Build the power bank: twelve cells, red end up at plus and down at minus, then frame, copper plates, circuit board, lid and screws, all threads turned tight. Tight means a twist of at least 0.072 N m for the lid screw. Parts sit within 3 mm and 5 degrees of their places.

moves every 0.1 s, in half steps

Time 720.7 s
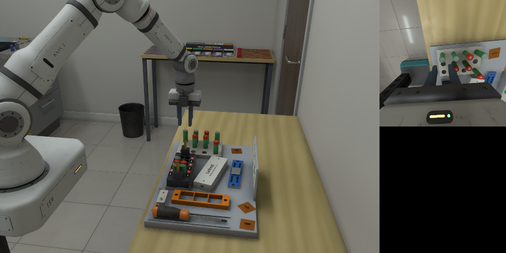C526 R496635533499600499599500486027e444519484

R501528517
R499514502
R500504500
hold
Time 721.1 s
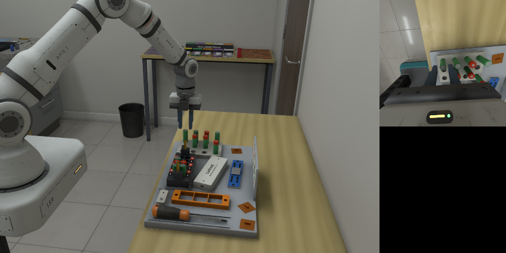C526 R496639535500600500599500486027e445522486

R500500500
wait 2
R501506498
R501512496
R501514498
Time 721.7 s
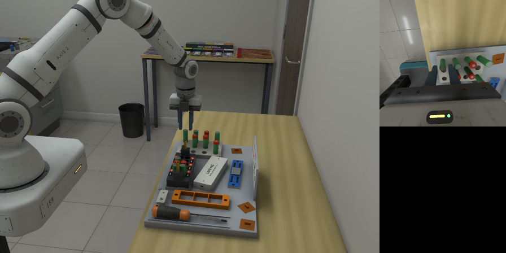C526 R496640535500600500599500486027e445522486

R500512500
hold
hold
R500500500500500500486
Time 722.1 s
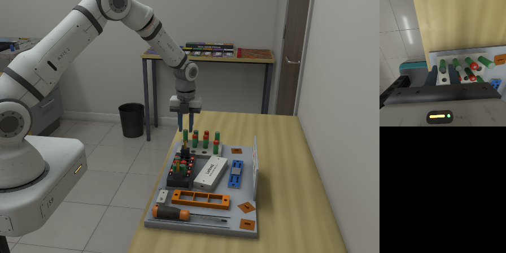C526 R496642535500600500599500486027e446523486

hold
hold
hold
R498498499
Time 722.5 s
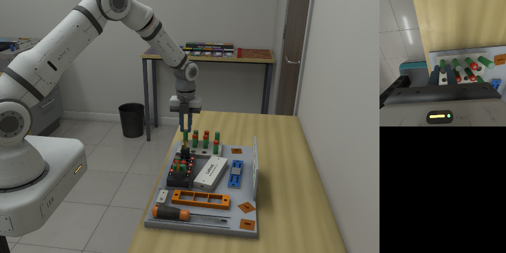C526 R496642535500600500599500486017e446523486

R498484499
R501466498
R501438492
R500418479
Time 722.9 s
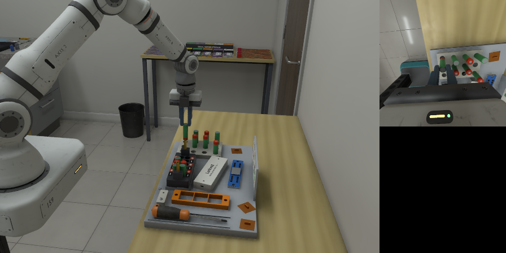C526 R496633534500600500599500486017e444519484

R500424448
R501444418
R502458402
R503462398
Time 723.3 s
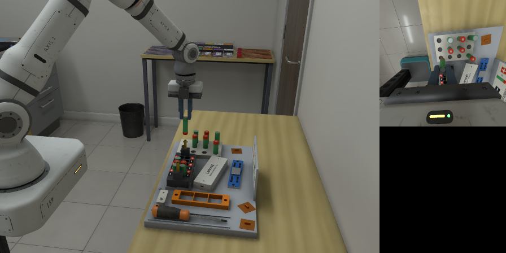C526 R496621517500600501599500486017e439508472

R502462398
R502464398
R502474396
R502488396
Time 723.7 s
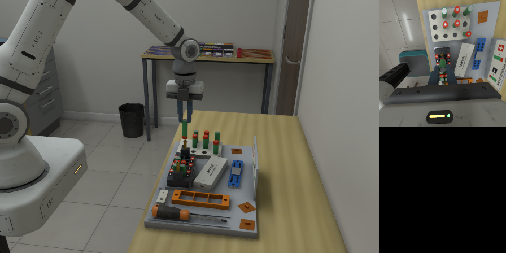C526 R496615495500600500599500486017e434500459

R501520406
R501550420
R501568450
R500568475
